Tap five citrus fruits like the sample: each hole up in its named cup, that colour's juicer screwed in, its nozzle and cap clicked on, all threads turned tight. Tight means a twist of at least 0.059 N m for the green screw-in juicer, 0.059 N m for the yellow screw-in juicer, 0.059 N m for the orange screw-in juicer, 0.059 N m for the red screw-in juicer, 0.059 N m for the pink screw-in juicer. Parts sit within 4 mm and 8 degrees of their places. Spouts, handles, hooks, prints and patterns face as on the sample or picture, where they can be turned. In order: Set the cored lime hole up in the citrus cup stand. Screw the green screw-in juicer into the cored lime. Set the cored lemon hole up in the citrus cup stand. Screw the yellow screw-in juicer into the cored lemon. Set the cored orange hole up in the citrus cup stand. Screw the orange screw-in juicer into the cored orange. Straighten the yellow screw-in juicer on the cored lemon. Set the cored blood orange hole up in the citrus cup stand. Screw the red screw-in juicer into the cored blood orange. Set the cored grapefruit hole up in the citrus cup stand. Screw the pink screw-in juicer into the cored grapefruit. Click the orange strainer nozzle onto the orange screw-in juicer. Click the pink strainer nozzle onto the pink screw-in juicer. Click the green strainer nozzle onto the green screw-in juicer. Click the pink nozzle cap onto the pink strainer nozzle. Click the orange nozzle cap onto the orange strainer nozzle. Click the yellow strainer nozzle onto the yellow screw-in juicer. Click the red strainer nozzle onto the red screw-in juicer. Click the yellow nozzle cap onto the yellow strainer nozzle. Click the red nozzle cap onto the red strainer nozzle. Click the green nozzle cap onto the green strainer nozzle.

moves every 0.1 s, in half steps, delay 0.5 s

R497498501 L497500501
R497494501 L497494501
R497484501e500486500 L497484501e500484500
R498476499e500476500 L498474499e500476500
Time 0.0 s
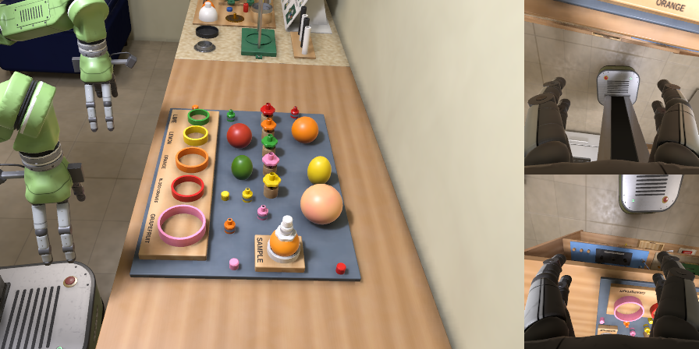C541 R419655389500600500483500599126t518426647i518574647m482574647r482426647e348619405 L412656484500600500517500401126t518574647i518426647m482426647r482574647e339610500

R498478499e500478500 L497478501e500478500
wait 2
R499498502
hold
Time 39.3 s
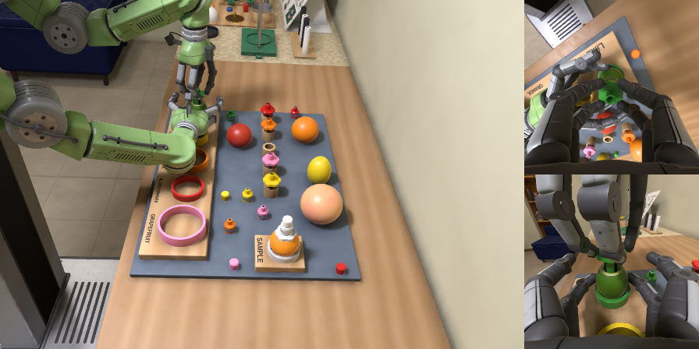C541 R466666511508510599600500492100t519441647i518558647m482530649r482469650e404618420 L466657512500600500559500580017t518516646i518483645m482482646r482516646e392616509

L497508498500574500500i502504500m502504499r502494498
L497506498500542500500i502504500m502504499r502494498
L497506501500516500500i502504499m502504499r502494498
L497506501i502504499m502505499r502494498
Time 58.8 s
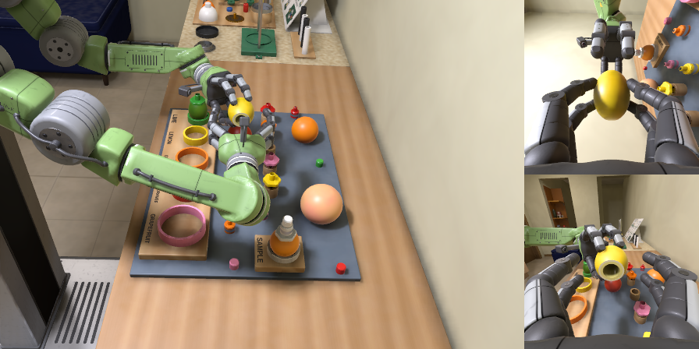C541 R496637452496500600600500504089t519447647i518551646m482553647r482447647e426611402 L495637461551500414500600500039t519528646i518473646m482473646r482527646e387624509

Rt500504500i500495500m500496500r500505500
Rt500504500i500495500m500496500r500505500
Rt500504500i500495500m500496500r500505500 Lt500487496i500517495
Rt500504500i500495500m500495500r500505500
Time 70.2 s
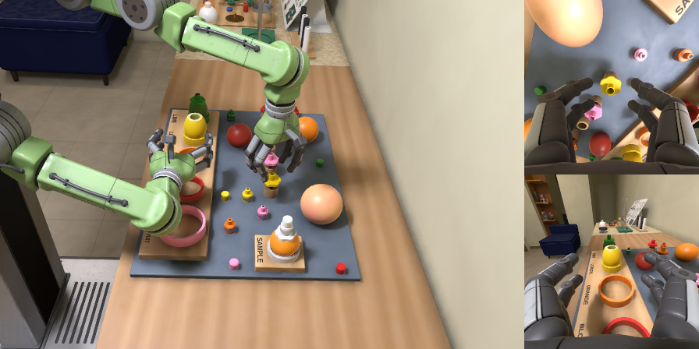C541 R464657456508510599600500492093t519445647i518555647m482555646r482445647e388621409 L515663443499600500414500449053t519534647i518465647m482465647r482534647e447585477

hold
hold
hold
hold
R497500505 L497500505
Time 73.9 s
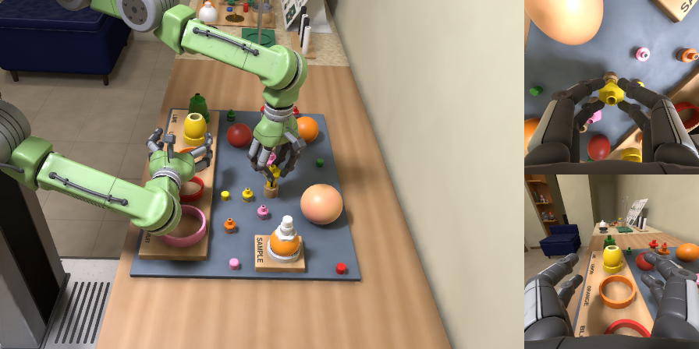C541 R463657457508511599600500492093t519445647i518555647m482555646r482445647e388621409 L515665444500600500414500448016t519515646i518483646m482482646r482517646e446586478

R499500504 L423476574501454503500r500485494
R502506525 L424476572501454503500i500515494m500516494
R502510552 L423476574501452503500
R505516580 L422476575501454503500
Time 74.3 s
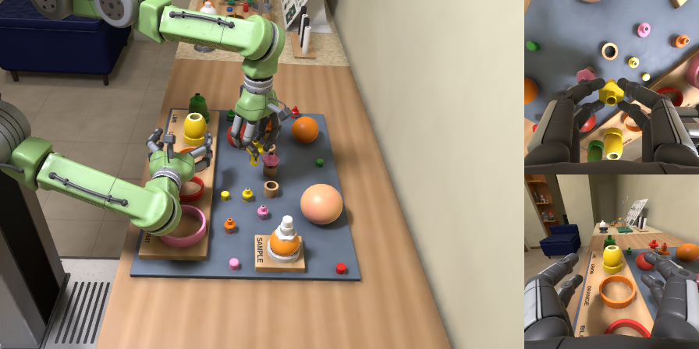C541 R463657457508510599600500492093t519445647i518555647m482555646r482445647e388621409 L502655455501600499430501429016t519515646i518483646m482482646r482517646e431588487

R506520597 L423478574502456504500
R509522604 L432480568502458504500
R507522598500500500500 L441484557501464503500
R506518575 L459498537501476503500
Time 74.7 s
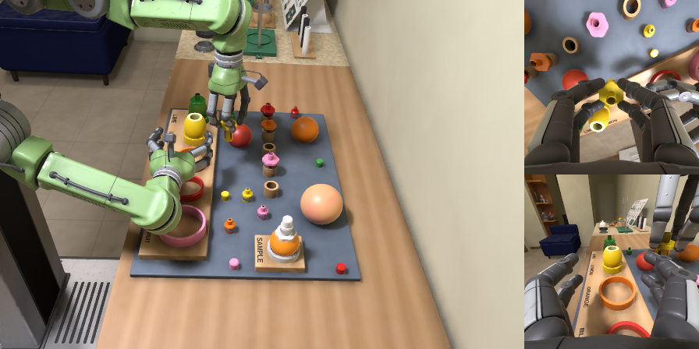C541 R463658459508510599600500492093t519445647i518555647m482555646r482445647e388622409 L487649470501600499457500410016t519515646i518483646m482482646r482517646e413590497

R504510553 L476512522502486501500
R500506526 L489514510
R499500509 L494506501502498501500
hold
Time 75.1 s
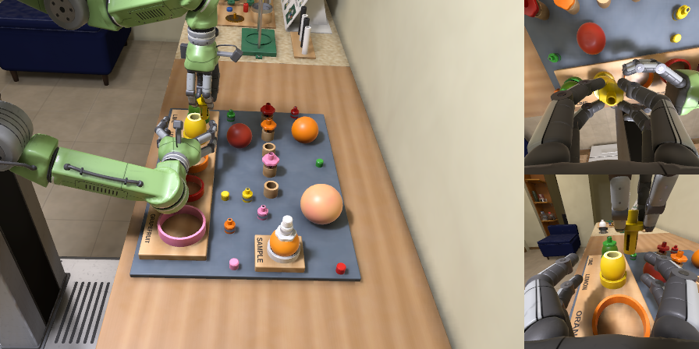C541 R465662477507510599600500493093t519445647i518555647m482555646r482445647e390623410 L471644485501600500487500401016t519515646i518483646m482482646r482517646e398599504

hold
hold
hold
R498500499
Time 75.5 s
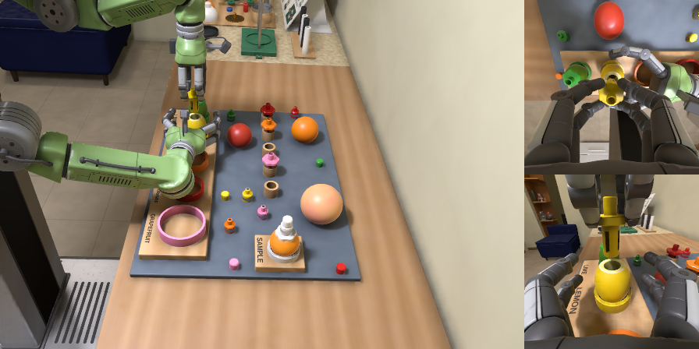C541 R466664489507510599600500493093t519445647i518555647m482555646r482445647e394625412 L466645491501600500499500400016t519515646i518483646m482482646r482517646e392601506

R499500497 L498500499
R499498497
L498500499
hold
hold
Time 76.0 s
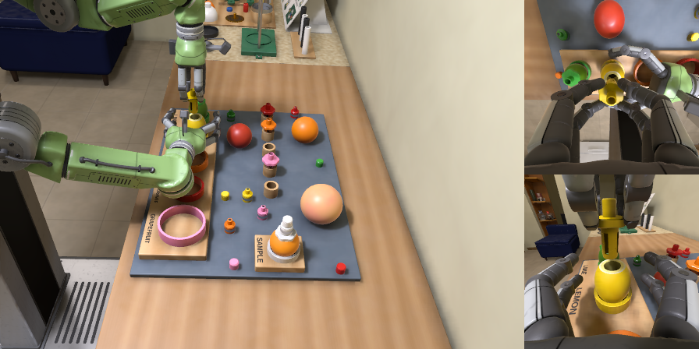C541 R466664489507510599600500493093t519445647i518555647m482555646r482445647e393624412 L466646490500600500499500400016t519515646i518483646m482482646r482517646e392601506

Rm500483501r500516501
Rm500484501r500517501
Rm500487501r500515501
Rm500489501r500513501
Rm500489501r500512500
Rm500489501r500512500
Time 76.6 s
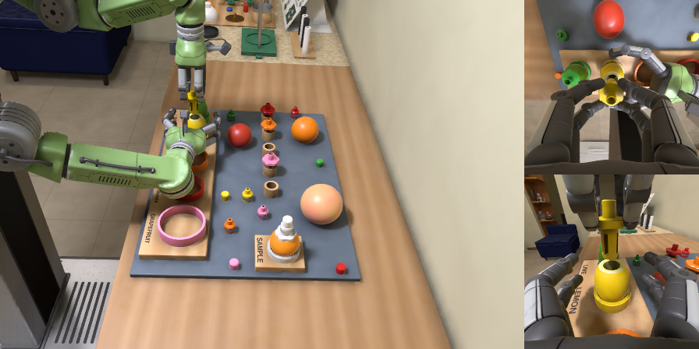C541 R466664489507510599600500493093t519445647i518555647m482555646r482445647e393624412 L466646490500600500499500400016t519515646i518483646m482482646r482517646e392601506

Rm500489500r500513499
Rm500487499r500513499
hold
hold
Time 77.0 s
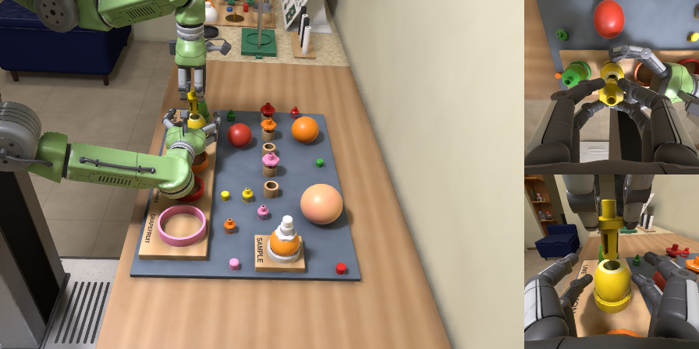C541 R466664489507510599600500493093t519445647i518555647m482538648r482463648e393624412 L466646490500600500499500400016t519515646i518483646m482482646r482517646e392601506

L500510500499494502500
L501520498499488502500
L499524497
L499518497498500499500
L498512499498524499500
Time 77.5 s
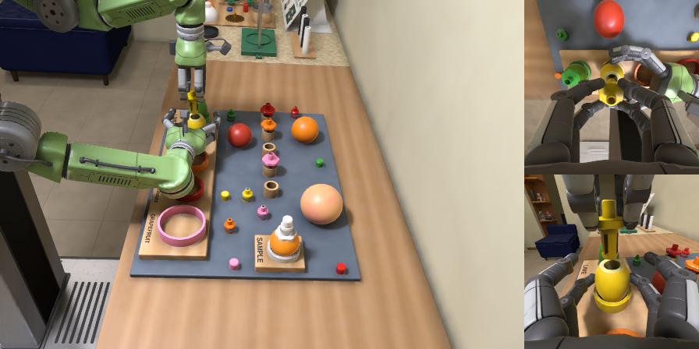C541 R466664489507510599600500493094t519445647i518555647m482534649r482468649e393624412 L466646490500600500499500400016t519515646i518483646m482482646r482517646e392601506

L497504501499548497500
L496506499501578498500
L498506499500598500500t499489496m501517494r501484494
L498506499500608500500i501515494m501517494r501484494
